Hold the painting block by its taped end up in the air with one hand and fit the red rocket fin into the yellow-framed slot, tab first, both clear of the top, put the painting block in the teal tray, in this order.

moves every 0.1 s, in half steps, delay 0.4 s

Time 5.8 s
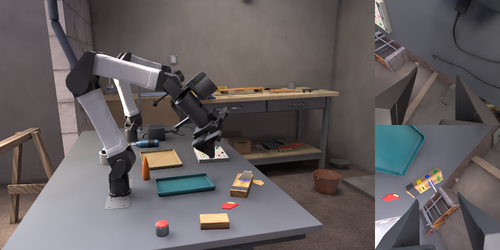C512 R521567470562577514538456581075 L490567627559576473483544588075

hold
R500504489497498503500
R503510472491496506492
R507520445484490510500
R513528417477484514487
R518534395472482520500
R521536390470480521495
R519540394470480521500
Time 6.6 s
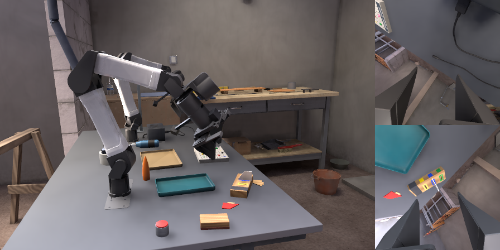C512 R522569465559580511537461584067 L490567627559576473483544588075

R515548407472480520500
R509548429476484515500
R505540456483490511500
R503524477
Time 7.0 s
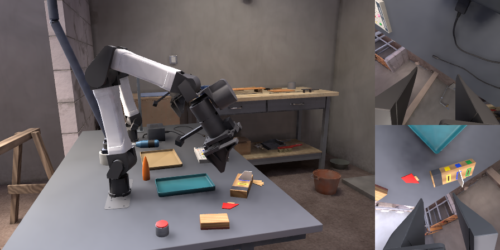C512 R525574448549587503531480593057 L490567627559576473483544588075

R503512489496498501497
R501504496497498500497
hold
hold
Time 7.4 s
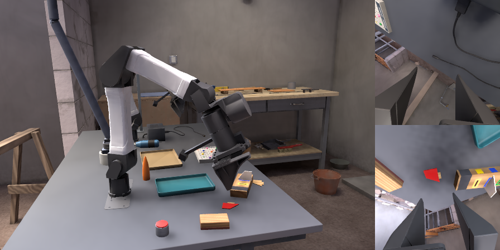C512 R527582436541591494523496597057 L490567627559576473483544588075

hold
R499514499500502500500
R499530499
R499548501500504503500
R500558500500506503500
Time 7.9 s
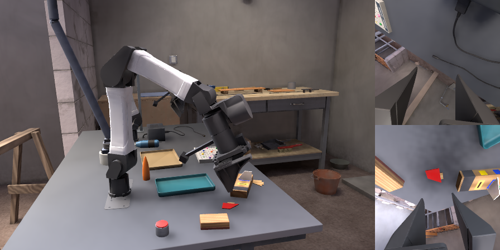C512 R527583435541591494522496597054 L490567627559576473483544588075

R499554499
R500544500
R500530500
R500518497
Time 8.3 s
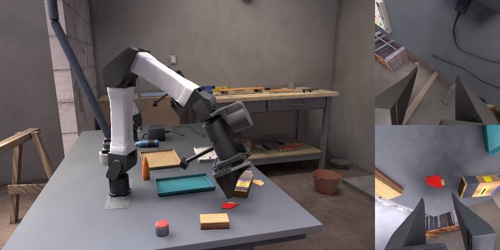C512 R527589435540591493524496597054 L490567627559576473483544588075

hold
hold
R501506499500500500495
hold
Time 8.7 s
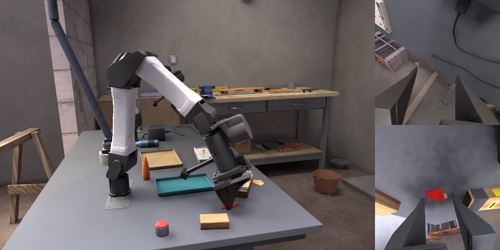C512 R527596435540592493525496597054 L490567627559576473483544588075

R500506500500500500495
hold
R500506500500500500495
hold
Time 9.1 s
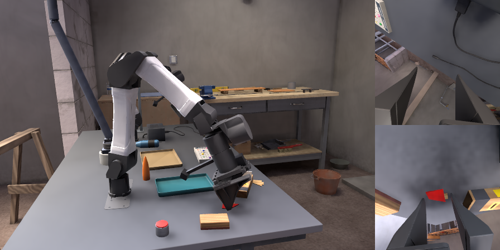C512 R527597435539592493525496597050 L490567627559576473483544588075

R500506500500500500495
hold
R500506500500500500495
hold
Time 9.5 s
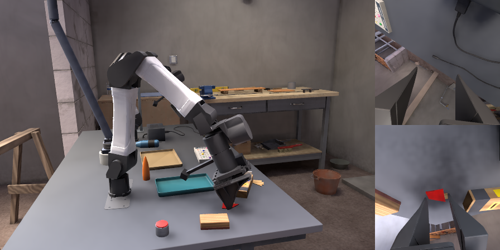C512 R527597435540591493525497597041 L490567627559576473483544588075

hold
R497506500501502501505
hold
hold
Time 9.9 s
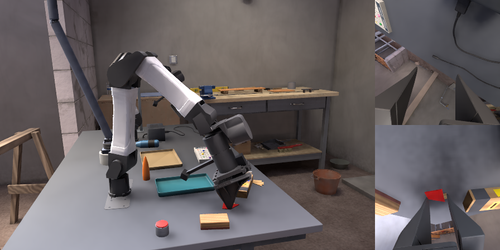C512 R527597435540591493525496597035 L490567627559576473483544588075

R497496503 L504496499504506499500
R497482503 L507492496510512499496
R499458507504502501500 L513488493516520496500
R501436513508502500500 L517484489521528496500
R498424530518506502500 L521482485525534495500
R494422548527508504500 L521482482525536495495
R488428571534512506500 L521484479525536495500
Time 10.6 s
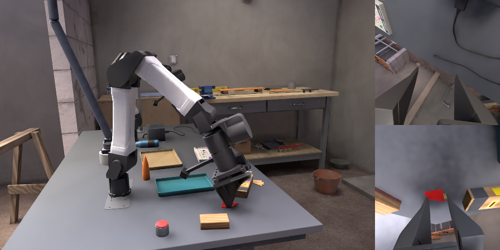C512 R527593436540592493526496597035 L491565627558577473490540591071

R484436592537512509500 L521484476527534493500
R481444609537512512500 L520484472526534492500
R479450616534512514500 L519484468526536492495
R481458620531512517500 L520482463524536490500
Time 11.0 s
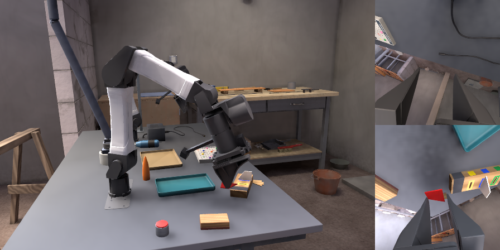C512 R526581442538592503530485594035 L495562624555579473509526596066

R484464623528512517500 L520482461526536489497
R484466626527512519500 L520484458526534489500
R481468626524512521500 L520484458526534489497
R479468624522510523500 L519484456524534487500
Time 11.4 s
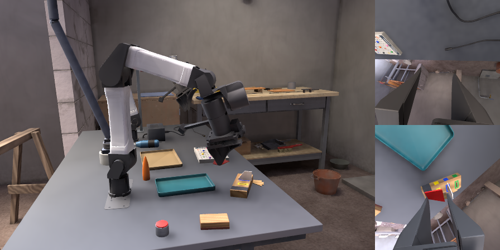C512 R522570465531592523540465585035 L499559617553580474535507593061

R478468623521510524500 L520484452524536487500
R476468621520510526500 L520486449524536487500
R475466620517512528500 L520484446526536486495
R477466613515512530500 L519484442524536485500
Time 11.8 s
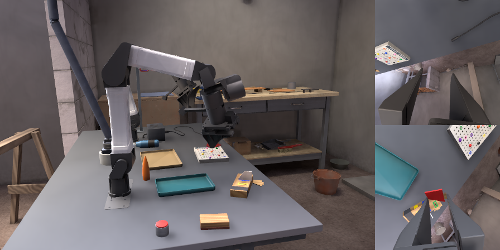C512 R519564488521591536551458575035 L503556609553581475555490583055

R479468599514510528500 L520484441524536485497
R487476572510506521500 L519486439521534485500
R491484548506504514500 L516486436523536483497
R496492524 L513488434523536483500
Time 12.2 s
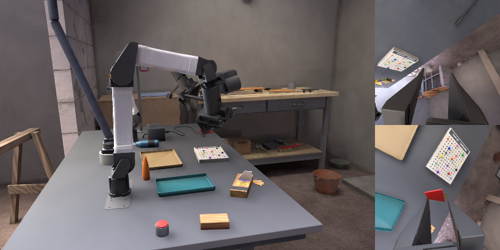C512 R515559507510589545561459568035 L506554601554580475569475568050

R497496511 L513488431523536483497
L512488429521534482500
L510488428521534482497
L506488427520534480500
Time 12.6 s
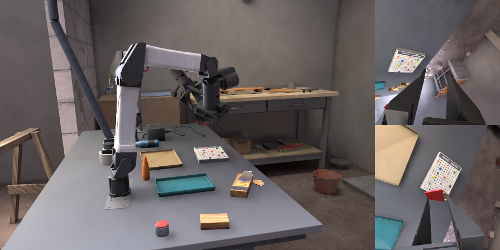C512 R513554520501587549569464563035 L509551587556578473580457543044

L505488425520536480497
L503488426520534480500
L501490429521534479497
L498490429520534478500
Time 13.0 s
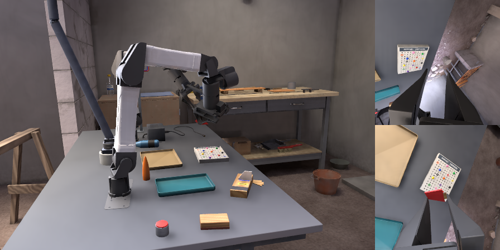C512 R512554521501587549569464563035 L511549574559575471581444518038

L495492429519534479497
L493492428517534477500
L491492428517534477497
L486492432519534476500
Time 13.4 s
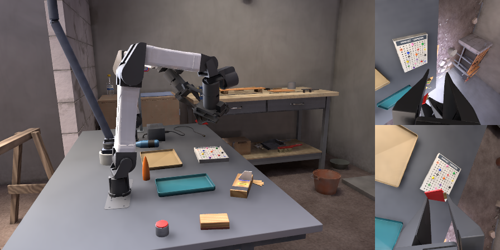C512 R512554521501587549569464563035 L511547560562571467573433492032

L484494435517534475497
L481496438517534475500
L478498440516532476496
L472496446513528479500
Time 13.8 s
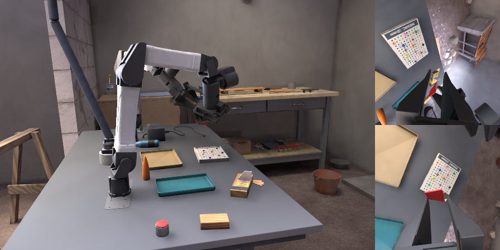C512 R512554521501587549569464563035 L510545547564566461559425470026

L468498453510522482500
L471498462506514489500
L478498474
L487498484
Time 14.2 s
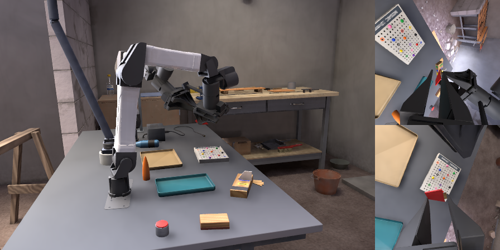C512 R512554521501587549569464563035 L506545537565561455541422453019

L494498494500500497500
hold
L501500501
L501500499
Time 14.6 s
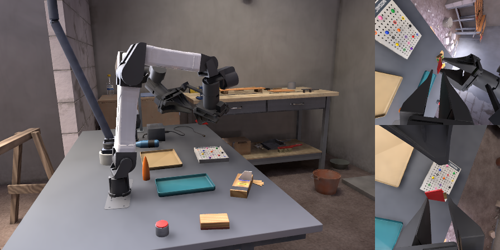C512 R512554521501587549569464563035 L501544530565559452532421447019

L503500492504502499500
L506502483510504501500
L509506472517506500500
L512510466523506500500
L514516466521506502500
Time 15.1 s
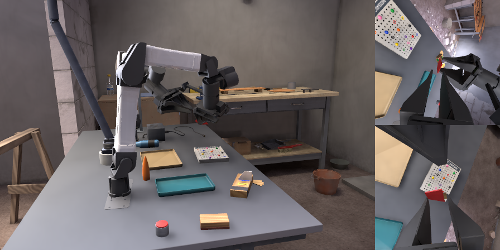C512 R512554521501587549569464563035 L501545530565559452532421447019

L517518472516504502497
L517520480
L514518486
L513516487
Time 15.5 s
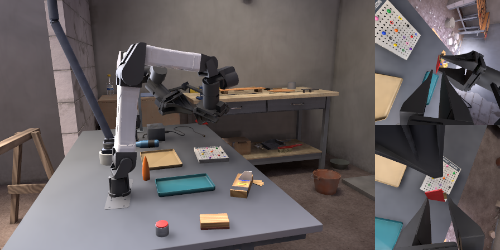C512 R512554521501587549569464563035 L503546525563564456530428438019

L513514490501500499500
L511512492
L509508494
hold
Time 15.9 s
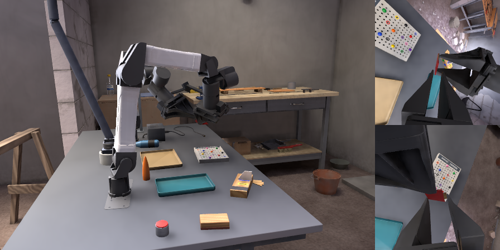C512 R512554521501587549569464563035 L506549521562566459530431434016

hold
hold
L507502499501502501500
L511506500501502501496
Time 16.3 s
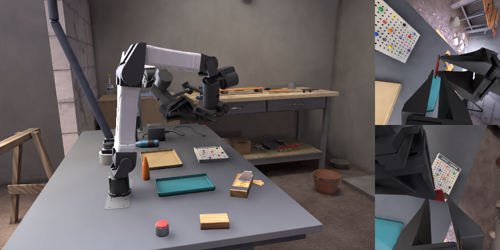C512 R512554521501587549569464563035 L508551520563566459529431433016

hold
hold
hold
L500502500500500500488
hold
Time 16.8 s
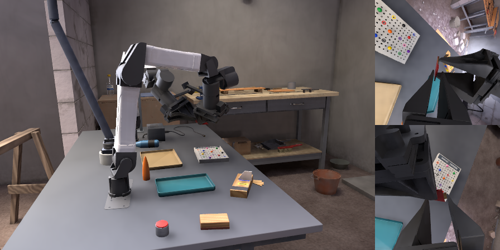C512 R512554521501587549569464563035 L509552520562567459529432433012

L501500499
hold
hold
hold
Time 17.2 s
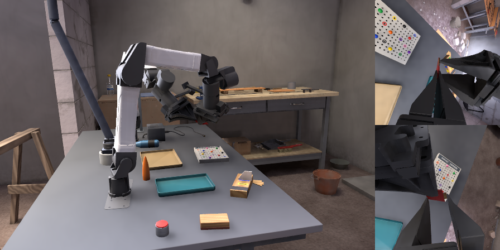C512 R512554520501587549569464563035 L509552520562567459530432433001

hold
hold
R500500500501500501515
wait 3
R500496497501500501504
R501488493
R506478480499504501505
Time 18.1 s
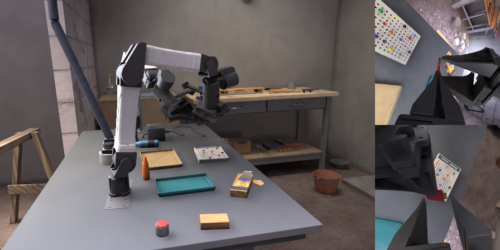C512 R513554520500587550569464563050 L509552520562567460530432433001

R510470468494510503500
R514474455491518506500
R517484446487526507500
R519496436483534508504
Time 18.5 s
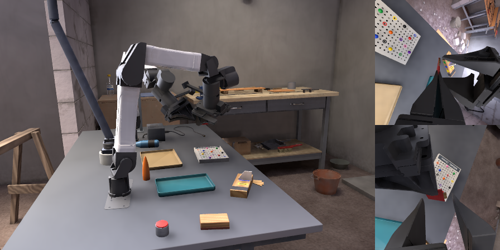C512 R513553520500587550569464562054 L509552520562567460530432433001

R520504429482538510500
R523514421480538511500
R525522414480538511500
R528528408482540510503
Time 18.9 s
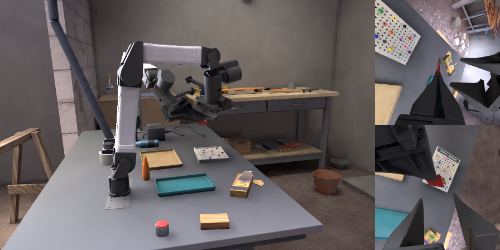C512 R516549511503590544578470555063 L509552520562567460530432433001

R530536405482540510500
R532542404482540510500
R532548401482540510500
R529554401482540510503
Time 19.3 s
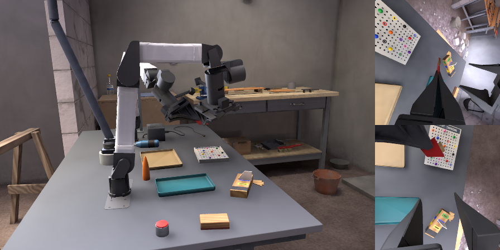C512 R521552496507595531591481537066 L509552520562567460530432433001

R530556405482538510500
R529556410482538510500
R526556413482540510500
R522554420482540510503
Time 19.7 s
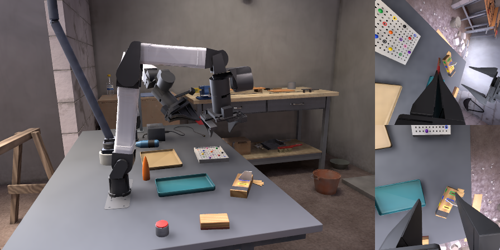C512 R527560478507598517599490513069 L509552520562567460530432433001

R520556427482540510500
R516556439483538508500
R513558451483534508500
R510552465486526506503
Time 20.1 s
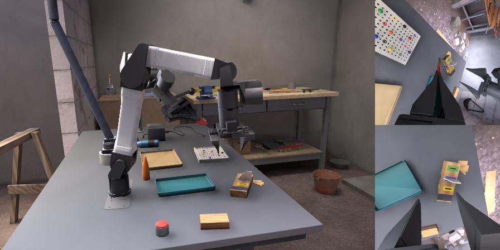C512 R531569463505600506600496492069 L509552520562567460530432433001

R507542476491516503500
R504528487
R503516494
hold
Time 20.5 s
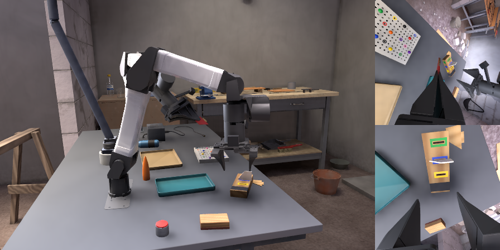C512 R535580451498600492594499466075 L509552520562567460530432433001

hold
hold
R497516497499502501497
R496530496499504501494
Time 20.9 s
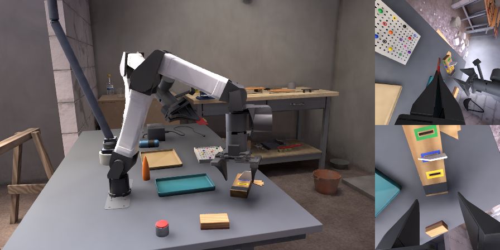C512 R536585449497599490592499462075 L509552520562567460530432433001

R496540496500504503500
R499540496
R499534499
R499526499
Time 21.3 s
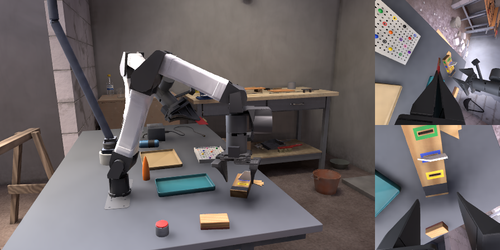C512 R535587448496599490592500461069 L509552520562567460530432433001

R499516499
hold
hold
R501502499500502500495
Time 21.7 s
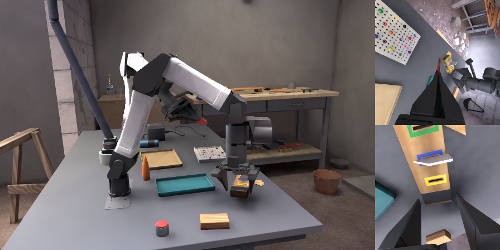C512 R535593448495599490592501460069 L509552520562567460530432433001

hold
hold
hold
R501500499500500500460
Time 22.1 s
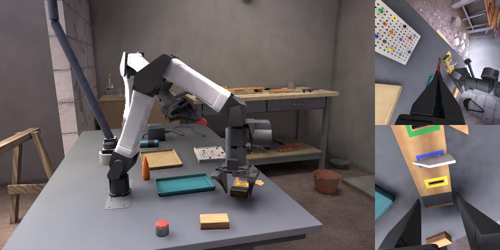C512 R535595448495599490592501460069 L509552520562567460530432433001

R501500499500500500460
R500500500499500499490
R500500500499500499490
R500500497500500500490
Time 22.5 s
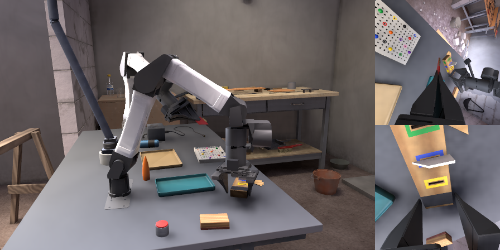C512 R535595448495599490592501460050 L509552520562567460530432433001

hold
hold
hold
R500500500
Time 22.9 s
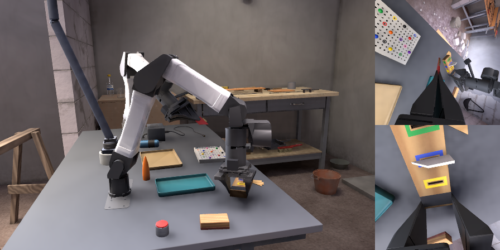C512 R535595448495599490592500460050 L509552520562567460530432433001

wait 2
R501492499 L501498499494500503500
R501480499 L501496499491498506500
R501462501500498500500 L500494500486496511500
R501448504501494499500 L501492501480494514500
R501446507503486497500 L503490503477492517500
R501454516506474494500 L504490504477492517500
R500464523507466493500 L504488504477492517500
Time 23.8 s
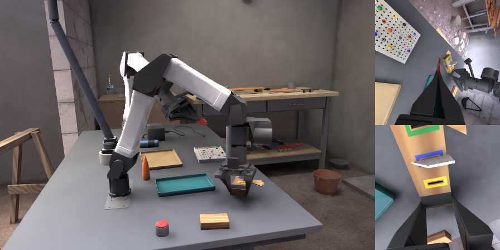C512 R535592448495599490592501461050 L509552520560567457533430436001

R501470530509460492500 L504488507477492517500
R501474533509460492500 L501488507477492517500
R500474537510460490500 L500490508479494518500
R500474542510458490500 L501488507479494518500
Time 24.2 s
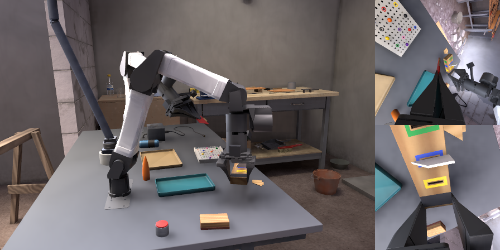C512 R535583450499600492597499474050 L510550521555567450543426449001

R501472547510458490500 L501488507479494518500
R502474548509460492500 L501488507479494518500
R501476552509458492500 L500488508479494518500
R500478557509458489500 L503488509479494518500
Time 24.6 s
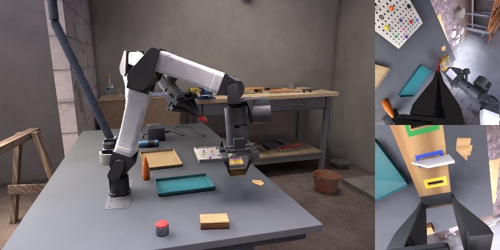C512 R535579456505600498600495496050 L510548522551565444552425460001

R498478558509458489500 L503486509479494518500
R500476559509460489500 L504486507479494518500
R498476561507460490500 L504486507479494518500
R500478562509458489500 L504488507480494520500
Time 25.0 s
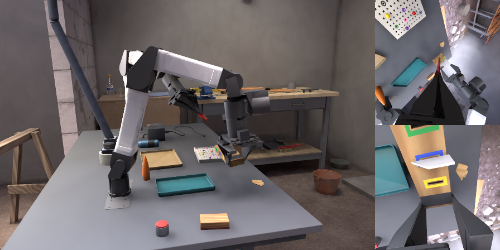C512 R535575465510599505597489523050 L510546524546562437562427473001

R498480561509458489500 L503488506481496518500
R498478564507460487500 L501486504481496518500
R495476564507460487500 L500488506480496520500
R495478564507460487500 L501488504480496520500
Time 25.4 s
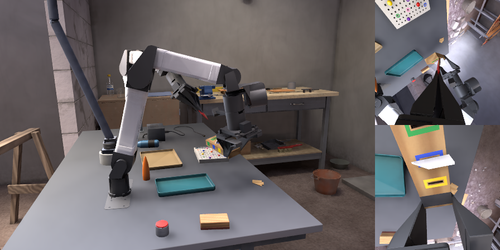C512 R535571476514598512586481547050 L511544525541559430572432485001

R497480565507458487500 L503486506481496518500
R497482562507460487500 L503486503481498518500
R494484559507460487500 L504488501481498518500
R493484558509460486500 L503490500481498518500
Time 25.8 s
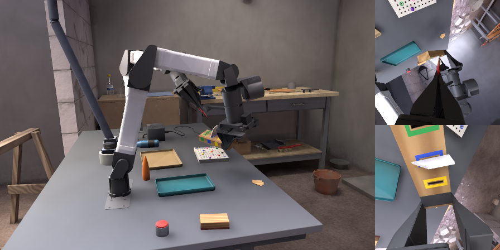C512 R534567488518596522567472569050 L512542526536554424581441496001

R491484557509460486500 L501492499481498518500
R491482557509460486500 L501492496481498518500
R490480555507460484500 L503494494483500520500
R491482551507460484500 L503496494484500518500
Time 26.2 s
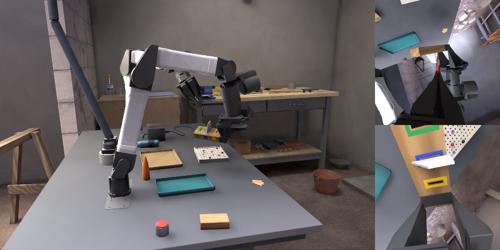C512 R533564499519593530544464582050 L512540527531549418587451504001

R491484548507460484500 L503498494484500518500
R488484545507462484500 L503498492484500518500
R487484544507464484500 L503500489486500520500
R484484541507470487500 L503502486486502520500
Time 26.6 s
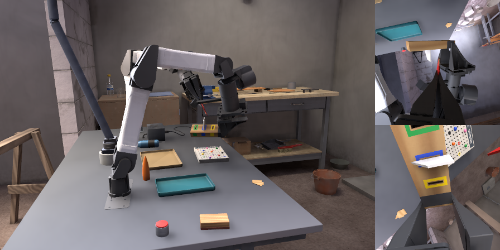C512 R531561509519590539518458589050 L512539526526543413592463509001

R483482539506478492500 L503502486486502517500
R483484531504486496500 L503502489489502514500
R484486521 L501500490491500511500
R490490513 L500502494
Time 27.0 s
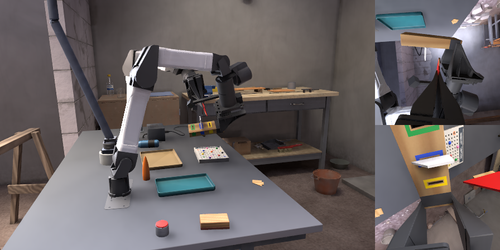C512 R529558517517587546493454589050 L513539524521537409596476512001

hold
hold
hold
L500506494497502500500
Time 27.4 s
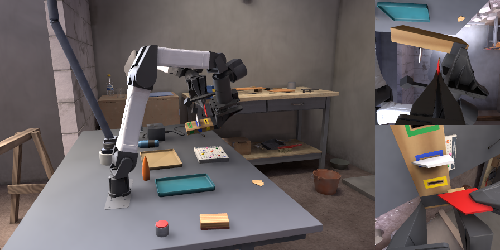C512 R526556521516586549486453587050 L513539522518533407598483513001

L499510490493504499500
L497516486490506496500
L497520483489506494500
L499520487490506496500
